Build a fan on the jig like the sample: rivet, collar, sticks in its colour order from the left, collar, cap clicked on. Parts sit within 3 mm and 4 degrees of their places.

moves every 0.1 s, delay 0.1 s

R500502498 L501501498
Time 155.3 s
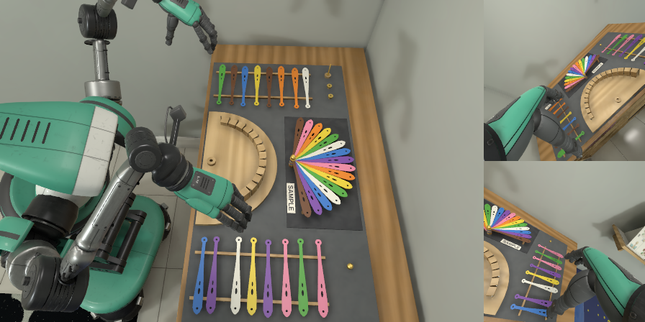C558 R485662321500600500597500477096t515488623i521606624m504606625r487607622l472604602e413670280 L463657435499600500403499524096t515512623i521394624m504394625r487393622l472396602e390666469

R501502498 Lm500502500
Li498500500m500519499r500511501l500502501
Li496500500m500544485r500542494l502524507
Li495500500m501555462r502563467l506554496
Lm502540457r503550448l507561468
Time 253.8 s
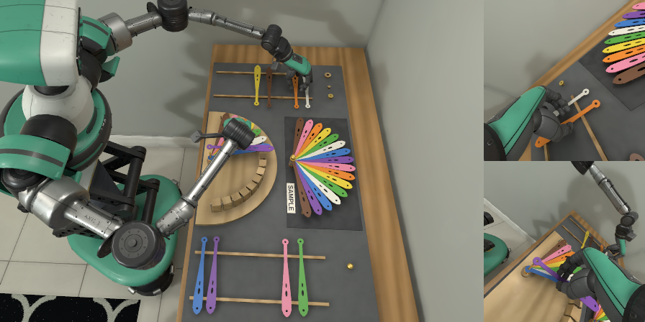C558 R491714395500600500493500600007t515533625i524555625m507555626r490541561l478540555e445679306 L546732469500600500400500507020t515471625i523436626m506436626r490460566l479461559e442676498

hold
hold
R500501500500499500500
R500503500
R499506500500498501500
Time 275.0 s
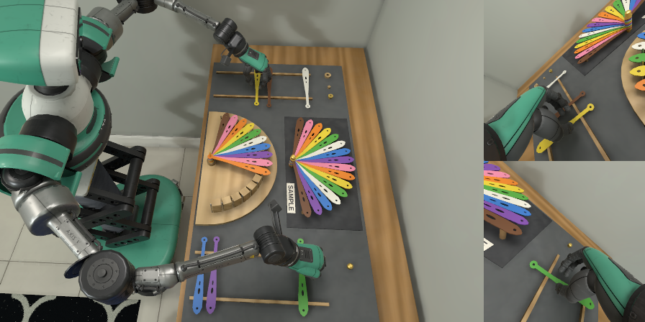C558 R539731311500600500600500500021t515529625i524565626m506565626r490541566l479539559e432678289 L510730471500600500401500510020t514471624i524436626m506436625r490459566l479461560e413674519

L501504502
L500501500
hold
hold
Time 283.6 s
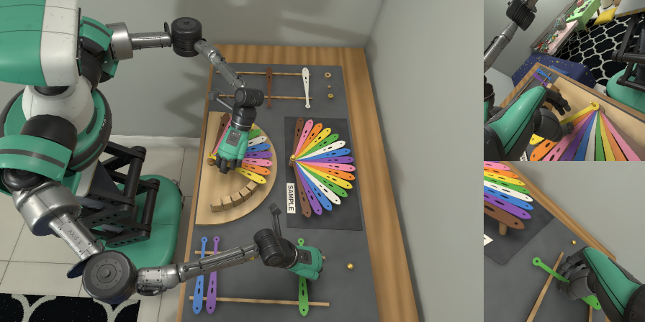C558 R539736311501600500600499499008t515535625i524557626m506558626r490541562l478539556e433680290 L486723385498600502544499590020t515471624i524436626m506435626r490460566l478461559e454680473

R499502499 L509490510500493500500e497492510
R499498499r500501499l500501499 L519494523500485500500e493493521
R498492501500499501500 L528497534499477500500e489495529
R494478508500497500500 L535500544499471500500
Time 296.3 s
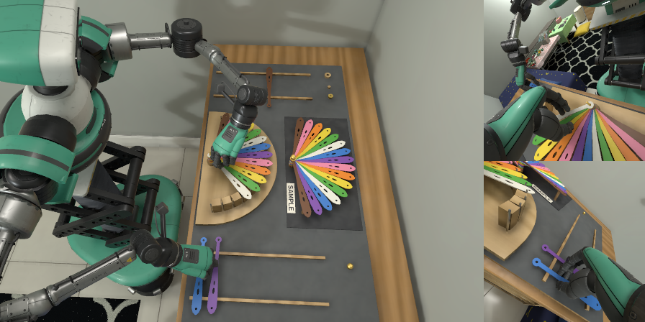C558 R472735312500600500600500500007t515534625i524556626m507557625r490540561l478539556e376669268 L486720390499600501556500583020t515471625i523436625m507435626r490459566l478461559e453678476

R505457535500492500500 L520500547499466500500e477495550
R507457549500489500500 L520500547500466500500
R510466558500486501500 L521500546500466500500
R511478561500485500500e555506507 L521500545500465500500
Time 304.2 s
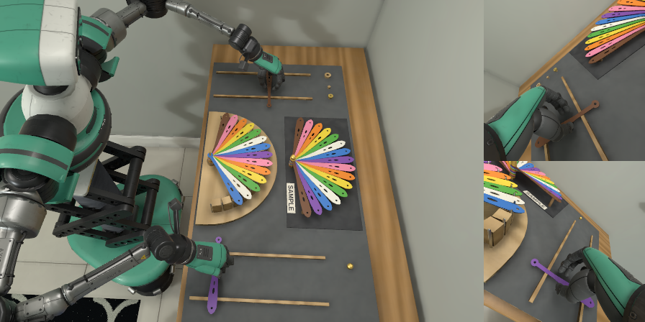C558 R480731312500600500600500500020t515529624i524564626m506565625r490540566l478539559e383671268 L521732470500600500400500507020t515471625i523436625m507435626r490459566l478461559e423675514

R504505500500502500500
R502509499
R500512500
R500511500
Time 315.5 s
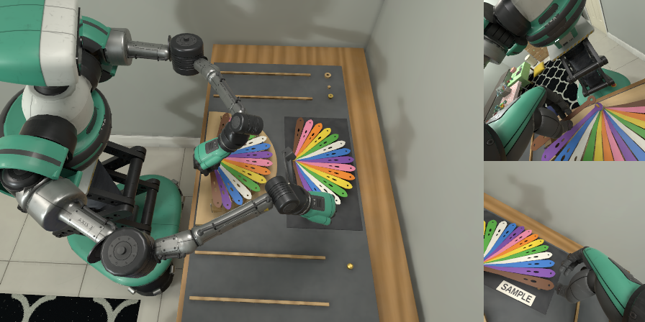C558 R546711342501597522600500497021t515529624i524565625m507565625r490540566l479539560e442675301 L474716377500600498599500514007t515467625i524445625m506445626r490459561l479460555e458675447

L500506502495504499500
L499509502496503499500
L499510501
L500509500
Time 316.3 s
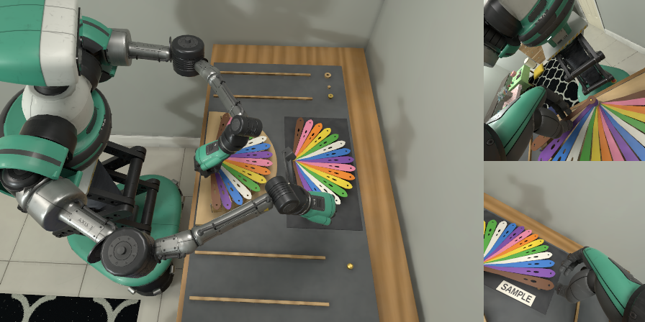C558 R546711342501597522600500497021t515529624i524565625m507565625r490540566l479539560e442675301 L475721377501600493600500510007t515467625i524445625m506445626r490459561l479460555e458678449

hold
L499500500
L499501500499501500500
L499503500
L499503499t499494499i499502500m500503499e501497499
Lt500498500i500501500m500501500e500497499
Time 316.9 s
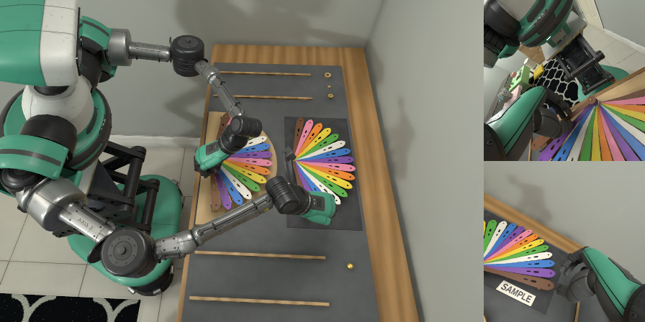C558 R546711342501597522600500497021t515529624i524565625m507565625r490540566l479539560e442675301 L474722377501600492600500509007t515467625i524445625m506445626r490459561l479460555e458678449

L500500500t500503500i500498500m500497500
Lt500504500i500496500m500495500r500500501l501500501
Lt500507499i500491500m500490500r500501503l500500502
Lt500504499r500501504
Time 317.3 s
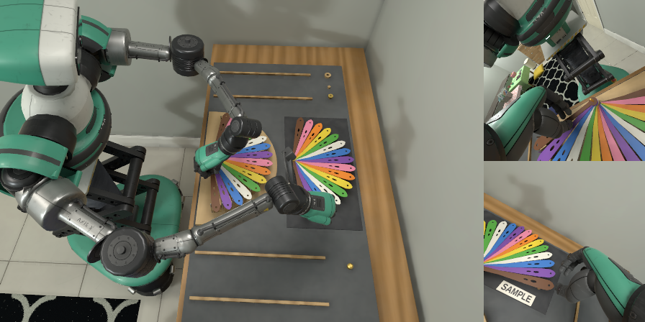C558 R546711342501597522600500497021t515529624i524565625m507565625r490540566l479539560e442675301 L474723377501600493600500509011t515468625i524443625m506442626r490459561l478461556e457678449

Li500495500r500501504l501500503
Lm500499500r500500502
Lr500500502
Lr500500501
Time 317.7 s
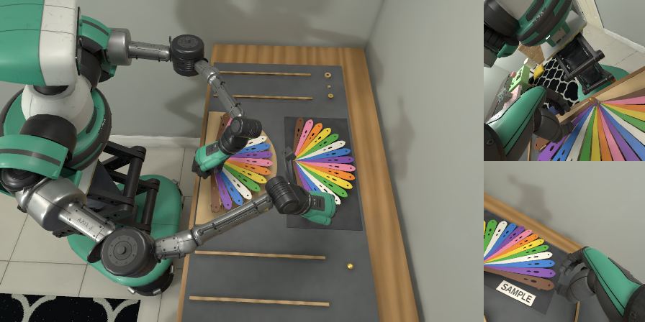C558 R546711342501597522600500497021t515529624i524565625m507565625r490540566l479539560e442675301 L474723377501600493600500509020t515471624i524436625m506436625r490460566l479461559e457678449

Lt500499500
L500499500
L500497500
L501488502500498500500
L503478505501495500500
L508472513501488500500
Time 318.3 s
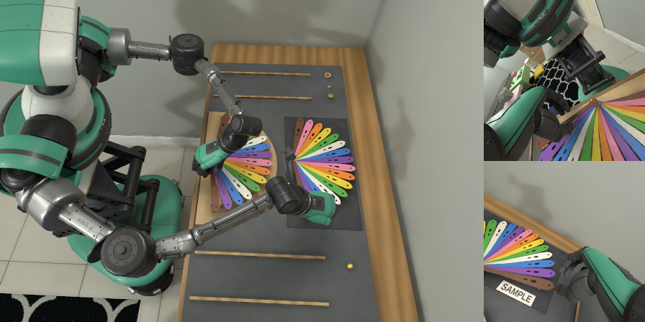C558 R546711342501597522600500497021t515529624i524565625m507565625r490540566l479539560e442675301 L475718378501600493599500512019t515470624i524436625m506436625r490460566l479461559e458676450

L514473521502480501500
L520481529502472501500e498492537
L523492533502468501500e496495542
L524498535502466502500
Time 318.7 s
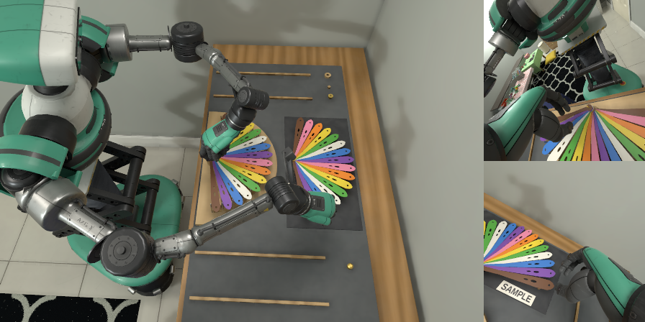C558 R546711342501597522600500497021t515529624i524565625m507565625r490540566l479539560e442675301 L482711388502600496589500546019t515470624i524436625m506436625r490460566l479461559e457673464

L525499535502466502500
L525499535502466502500
L524499535502466502500e486499537
L524500536501466502500e485497536
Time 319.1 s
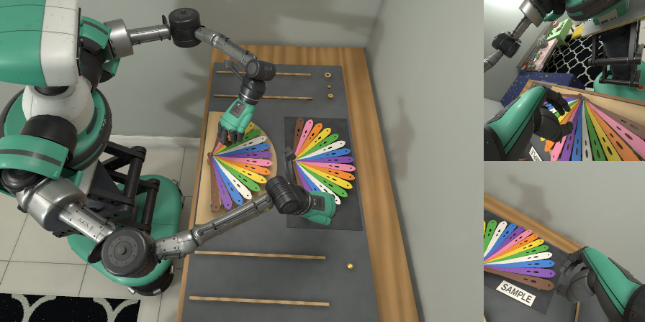C558 R546711342501597522600500497021t515529624i524565625m507565625r490540566l479539560e442675301 L492710403500600500557500582019t515470624i524436625m506436625r490460566l479461559e453674479

L525500536501466502500
L525500536501466502500
L525499535501466503500
L525499535500466503500
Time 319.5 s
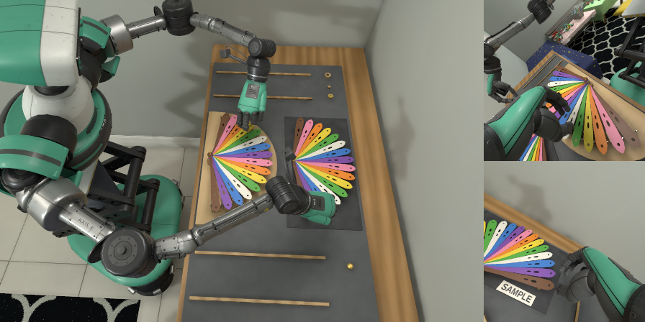C558 R546711342501597522600500497021t515529624i524565625m507565625r490540566l479539560e442675301 L502711417496600501512500599019t515470624i524436625m506436625r490460566l479461559e446673492

L525499535500466502500e483496523
L524499536499466502500e483494522
L524499536499466502500
L524500536499466502500
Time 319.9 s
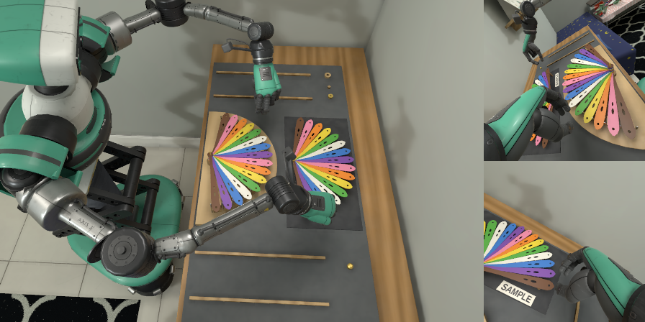C558 R546711342501597522600500497021t515529624i524565625m507565625r490540566l479539560e442675301 L512710432493600497465500594019t515470624i524436625m506436625r490460566l479461559e440671500

L525500536499466502500
L525500536498466502500
L524499536498465502500
L524499536498465501500e492493508
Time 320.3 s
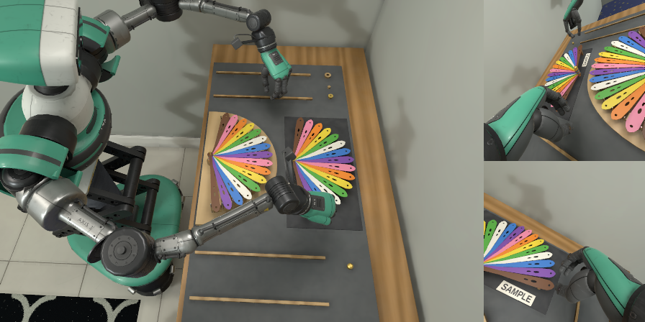C558 R546711342501597522600500497021t515529624i524565625m507565625r490540566l479539560e442675301 L523711446492599491425500566019t515470624i524436625m506436625r490460566l479461559e435671505

L524499536498466501500e493492506
L524500536498466501500
L523500535498466501500
L523500535498465500500
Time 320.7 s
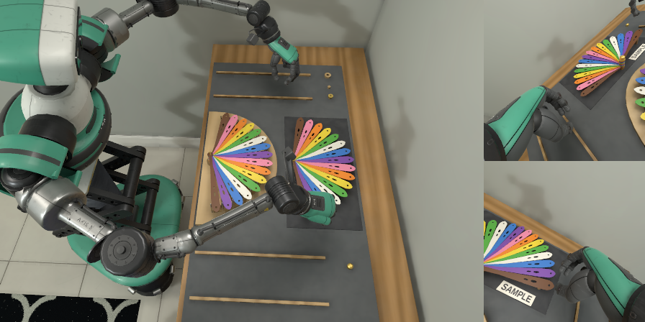C558 R546711342501597522600500497021t515529624i524565625m507565625r490540566l479539560e442675301 L532711461496599485403500524019t515470624i524436625m506436625r490460566l479461559e433668507

L524499536497465500500
L524500535497466500500
L523500535498466500500e510494491
L522500534498466499500e512493489
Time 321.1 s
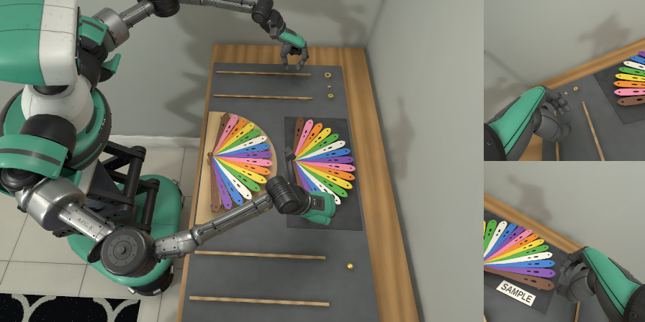C558 R546711342501597522600500497021t515529624i524565625m507565625r490540566l479539560e442675301 L542711476504598481403499475019t515470624i524436625m506436625r490460566l479461559e435667505

L521499532498468499500
L518499525498474499500
L512500518499481499500
L507500509500489499500
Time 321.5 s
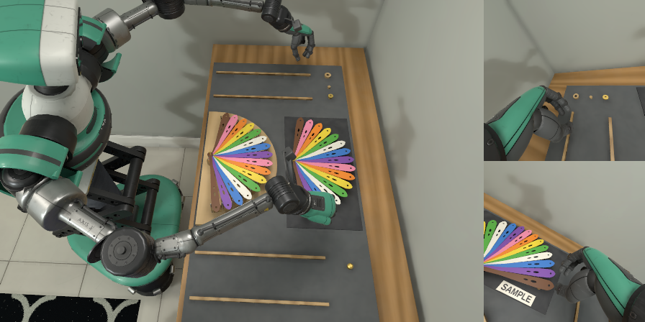C558 R546711342501597522600500497021t515529624i524565625m507565625r490540566l479539560e442675301 L550710487513597481419500442019t515470624i524436625m506436625r490460566l479461559e440666500

L502500504
hold
hold
hold
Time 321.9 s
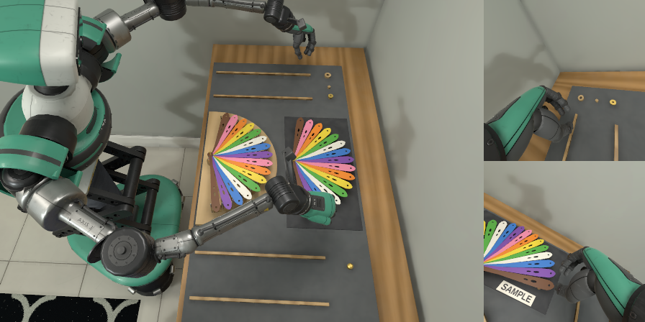C558 R546711342501597522600500497021t515529624i524565625m507565625r490540566l479539560e442675301 L551711488514597482421500438019t515470624i524436625m506436625r490460566l479461559e440666499

hold
B504493500
B512482500
B520470500
B526461500
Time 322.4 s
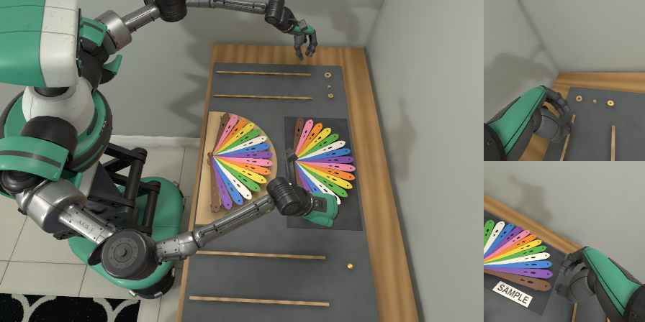C558 R549710337501598522600499497021t515529624i524565625m507565625r490540566l479539560e446675295 L554710483515597482421500438019t515470624i524436625m506436625r490460566l479461559e444666493

B530455499
L501499498 B531454499
B528458500
B522467500
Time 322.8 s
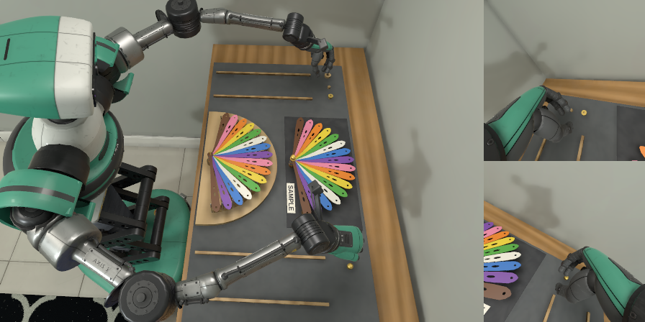C558 R561711316501597523600500497021t515529624i524565625m507565625r490540566l479539560e457675276 L567711462514597482421500439019t515470624i524436625m506436625r490460566l479461559e456666474

L498499503 B514478500
B506490500
hold
hold
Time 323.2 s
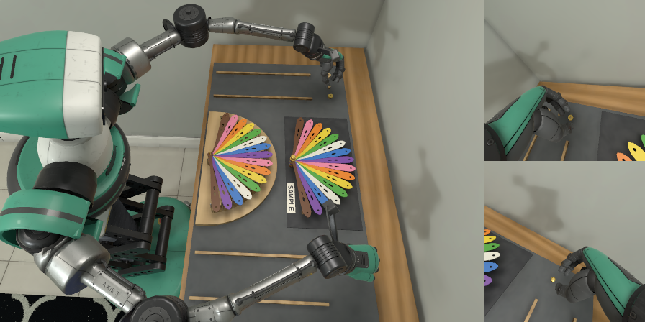C558 R565711311501597523600500497021t515529624i524565625m507565625r490540566l479539560e461675270 L570710456514597482421500439019t515470624i524436625m506436625r490460566l479461559e459666468

hold
hold
hold
hold
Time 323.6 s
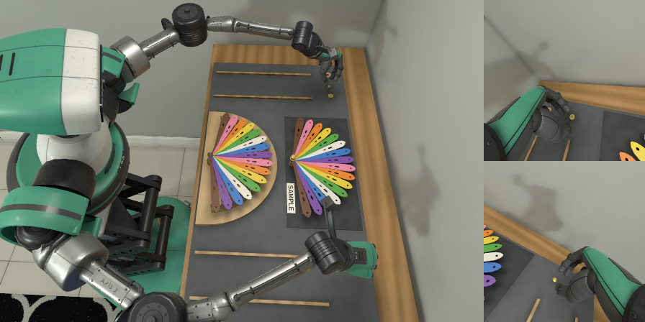C558 R564711311501597522600500497021t515529624i524565625m507565625r490540566l479539560e461675270 L570711456514597482421500439019t515470624i524436625m506436625r490460566l479461559e459666468

hold
hold
hold
hold
Lt500502501i500498501
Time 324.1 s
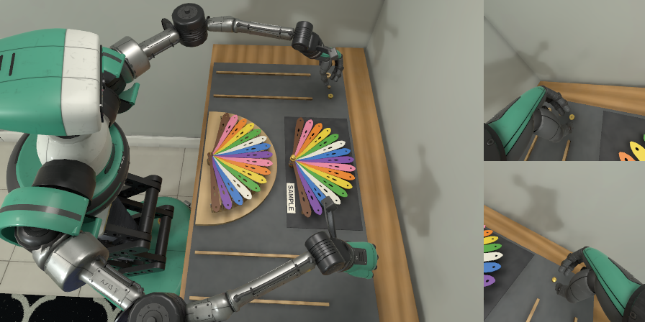C558 R564711311501597522600500497021t515529624i524565625m507565625r490540566l479539560e461675270 L570710457514597482421500439019t515470624i524436625m506436625r490460566l479461559e459666468

Lt500510502i499487503m499508494
Lt500524502i496473502m499519477
Lt500531500i493466498m500520461
Lt501530498i494472496m501510459
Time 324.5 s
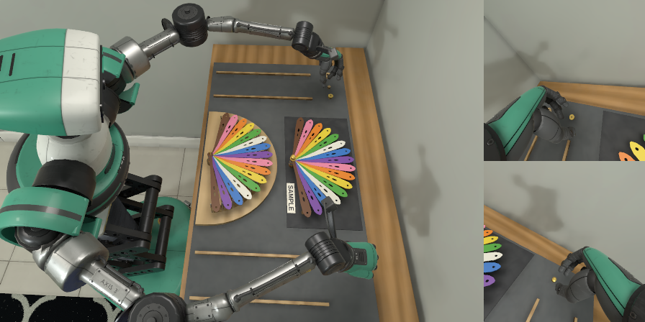C558 R564711311501597522600500497021t515529624i524565625m507565625r490540566l479539560e461675270 L570710457514597482421500439045t515492627i520410628m505455601r490460566l479461559e459666468

Lt500520496i495485496m501503476
hold
Lt500503499m500500496
Lm500499497
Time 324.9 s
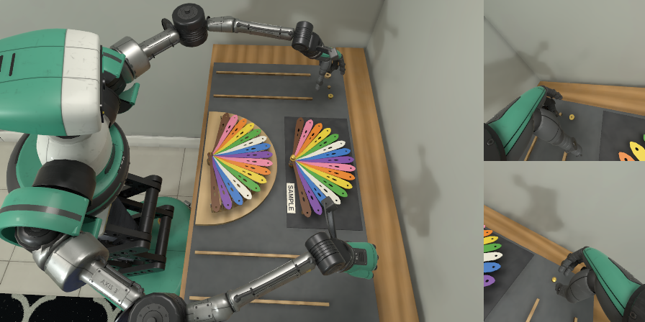C558 R564711311501597522600500497021t515529624i524565625m507565625r490540566l479539560e461675270 L570710457514597482421500439070t515511623i515395624m506457576r490460566l479461559e459666468

hold
hold
Rt500499501i500502501m499499499
Rt500489502i499513503m499490492
Rt500475502i496527502m499479474
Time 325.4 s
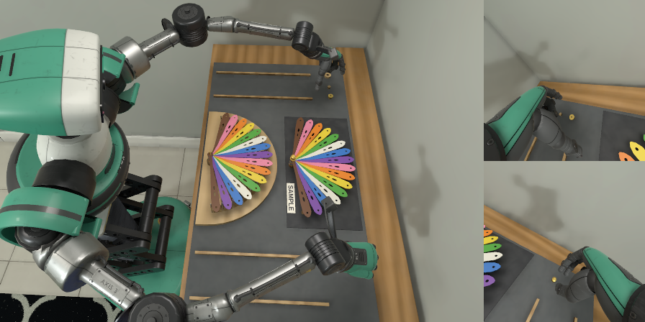C558 R564711311501597522600500497024t515526625i524569627m506562623r490540566l479539560e461675270 L570710457514597482421500439071t515512623i515395624m506456574r490460566l479461559e459666468

Rt501468499i493531498m500480459
Rt500470496i493527495m501490464
Rm501500478
Ri498507498m500501490
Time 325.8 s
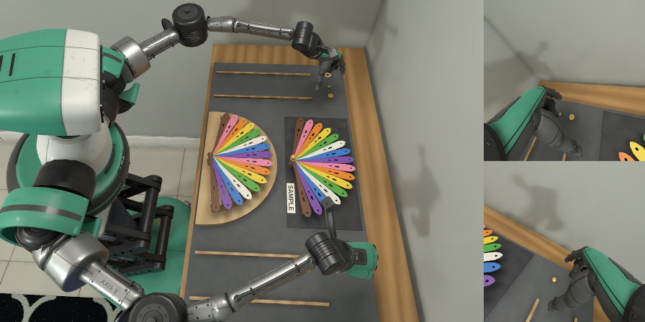C558 R564711311501597522600500497067t515491623i516604624m506543579r490540566l479539560e461675270 L570710457514597482421500439071t515512623i515395624m506456574r490460566l479461559e459666468

hold
Rt500499500m500500498
hold
Rt500504502i499494502 Lt500496501i500504501
Rt500513502i499488502 Lt500488502i500513502
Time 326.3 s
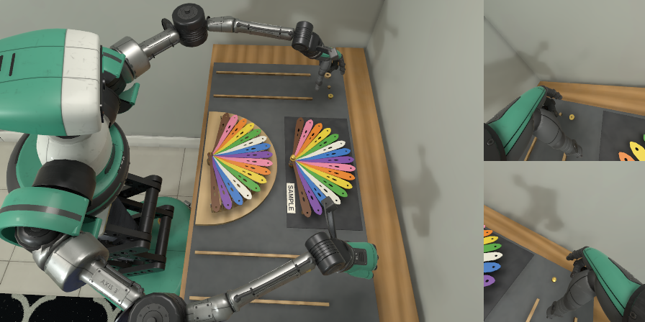C558 R564711311501597522600500497070t515489623i515605624m506543574r490540566l479539560e461675270 L570710457514597482421500439070t515511623i515396624m506456574r490460566l479461559e459666468

Rt501515500i500484500 Lt500485501i500517497
Rt500512497i500488496 Lt500486496i500514493
Rt500509493i500491490 Lt500490491i500512486
Rt500511486i501490484 Lt500489484i501511486
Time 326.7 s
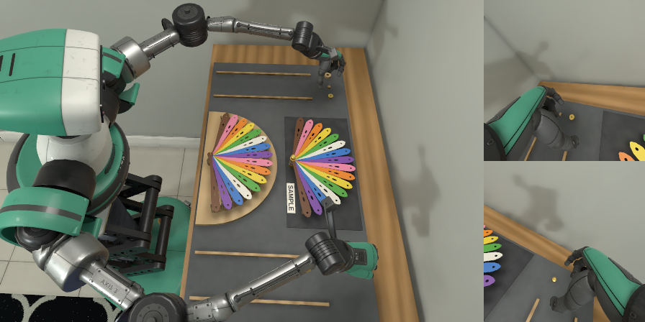C558 R564711311501597522600500497044t515506621i515586621m506543574r490540566l479539560e461675270 L570710457514597482421500439041t515493621i515416617m506456574r490460566l479461559e459666468

Rt501510486i502489487 Lt500491486i501511491
Rt501511489i501490492 Lt501488491i502510496
Rt501512495i501490498 Lt501489496i501506499
Ri501495499 Lt501492499
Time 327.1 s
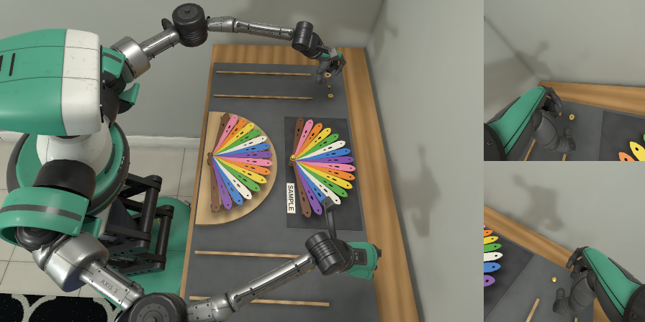C558 R564711311501597522600500497022t516520607i517572608m506543574r490540566l479539560e461675270 L570710457514597482421500439021t516479607i517430608m506456574r490460566l479461559e459666468

Rt501503499i501495500 Lt500501499i500503499m500500499r500500499l500500499
Rt500499500 Lt500503500i500502500m501500500r500499500l500501500
Rt500499500 Lt501500500m500500501r500500501
Rt500502500 Lt500498500m500500501r500500501l500500501
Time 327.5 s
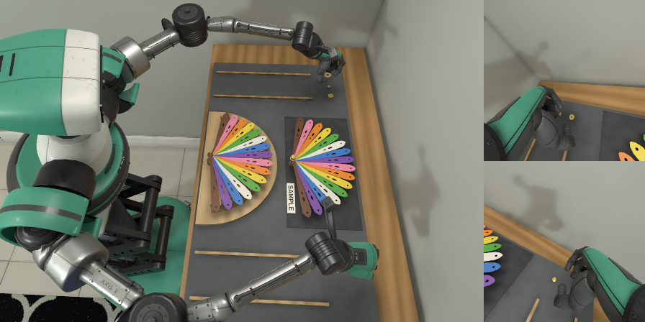C558 R564711311501597522600500497017t517523606i518567608m506543574r490540566l479539560e461675270 L570710457514597482421500439019t517478606i517432607m507457574r490460566l479461559e459666468

Rt500501500i500498500
Ri499500500 Lt500498499i501503499m500500498r500500498l500499499
Rt500501500 Lt500498500i500500501m500500499r500500499l501500500
R501499500i500501500 L501499501t500498500i500502500m500500499r500500499l500500499
R502499500t500502500 L502499502i499499500m500500501r500500501l500500501
R503499500 L502500503i500499500
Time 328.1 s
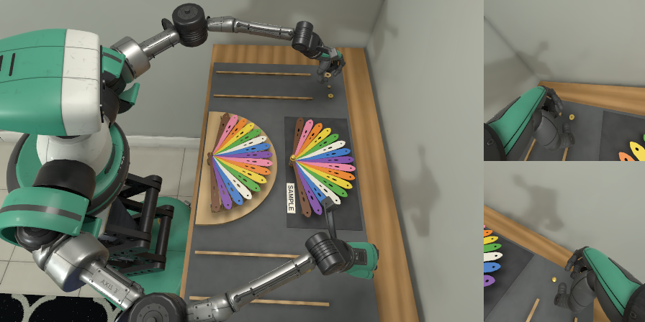C558 R565711311501597522600500497014t517526606i517567608m506543574r490540566l479539560e461675271 L570710457514597482421500439015t517475606i517433608m506457573r490460565l479461559e460666468

R503500500 L502500503
R503500500 L503500504
R503500500 L503499504
R504500499 L503500503
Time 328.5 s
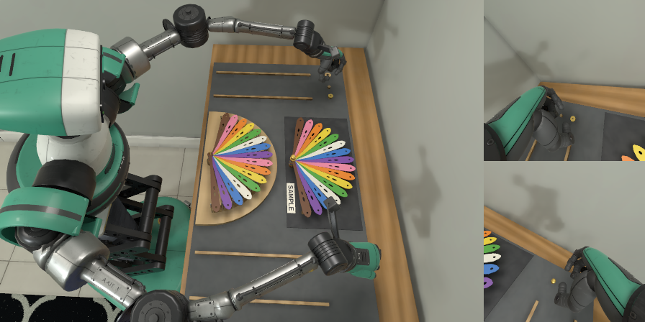C558 R566711311501597522600500497013t517527606i517567608m506543574r490540566l479539560e462675272 L571710458514597482421500439015t517474606i517432608m506457574r490460566l479461560e460666467

R504499499 L503499503
R503499500 L503500503
R503499500 L503499504
R503500500 L503500504
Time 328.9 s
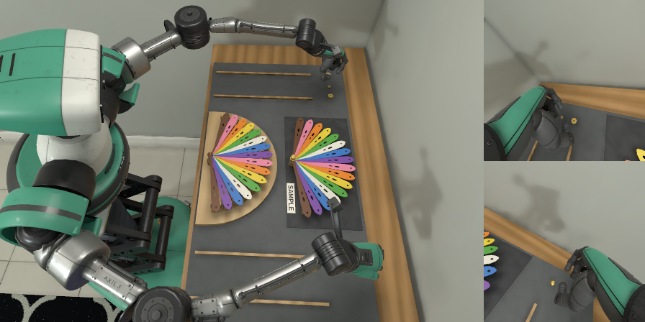C558 R567711311501597522600500497013t517527606i517567608m506543574r490540566l479539560e463675273 L573710460514597482421500439015t517474606i517432608m506457574r490460566l479461560e461666466

R504500500 L503499504
R504500500 L503500504
R503499500 L503499503
R503499500 L503500504
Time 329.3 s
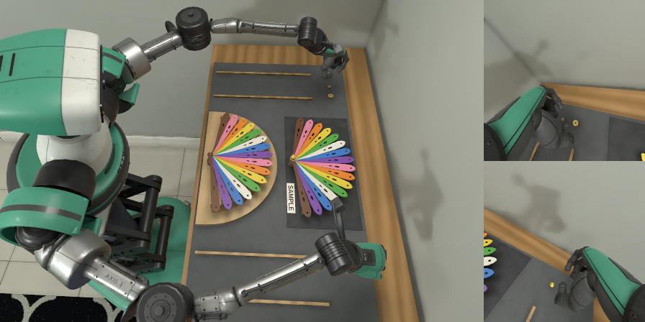C558 R569711311501597522600500497013t517527606i517567608m506543574r490540566l479539560e464674275 L574710461514597482421500439015t517474606i517432608m506457574r490460566l479461560e462667464

R503500499 L503501504
R503503500 L503510504
R503508500 L503521503
R504520500 L503534503
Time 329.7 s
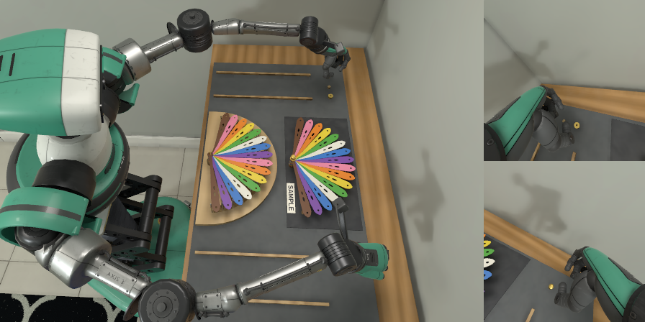C558 R570712311501597522600500497013t517527606i517567608m506543574r490540566l479539560e464675277 L575713463514597482421500439015t517474606i517432608m506457574r490460566l479461560e463669463

R504533500 L504543504
R503542500 L503544504
R502544499 L502540503
R501535499 L501527501
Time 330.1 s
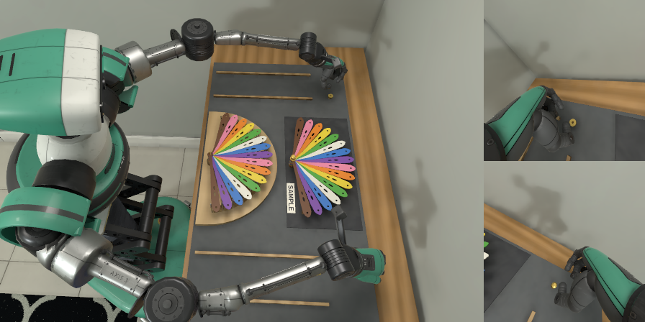C558 R572726311500598522600500497013t517527606i517567608m506543574r490540566l479539560e465682279 L577730464514597482421500439015t517474606i517432608m506457574r490460566l479461560e465676460

R501523500 L500514501
R500510500 L500503500
R500503500
hold
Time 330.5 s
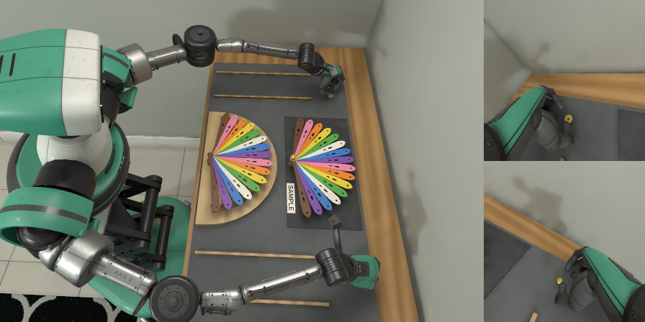C558 R572734311501597522600500497013t517527606i517567608m506543574r490540566l479539560e465684280 L577735465514597482421500439015t517474606i517432608m506457574r490460566l479461560e465678459

hold
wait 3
R499499500
hold
hold
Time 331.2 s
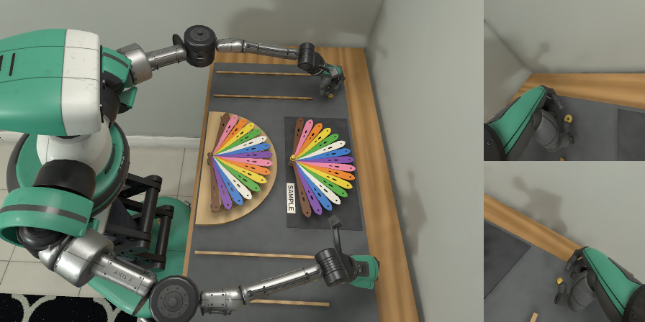C558 R572734311501598522600500497013t517527606i517567608m506543574r490540566l479539560e465684280 L577735465514597482421500439015t517474606i517432608m506457574r490460566l479461560e465678459

R500499500 L500500500
L500501500
L499504500
L499507500
L499509500
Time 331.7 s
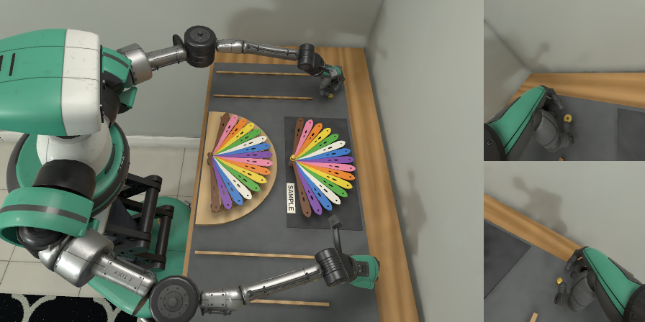C558 R572734311501598522600500497013t517527606i517567608m506543574r490540566l479539560e465684280 L577737465514597482421500439015t517474606i517432608m506457574r490460566l479461560e465679459

L500509500e502500497
L500506500
L500503500t500498500i500503500
Lt501495500i501505500
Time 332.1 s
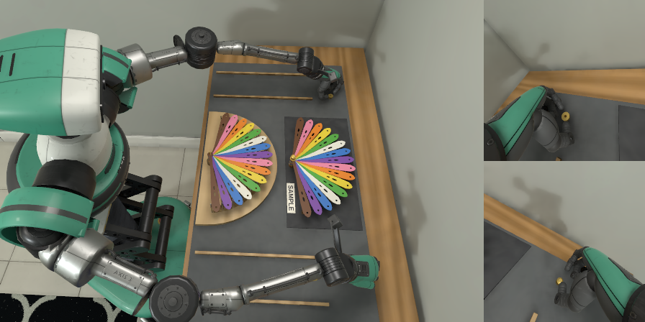C558 R572734311501598522600500497013t517527606i517567608m506543574r490540566l479539560e465684280 L577740464514597482421500439014t517474606i517433608m506457574r490460566l479461560e466679458

hold
Li500505500
Li500505500
Lt500499500i500505500
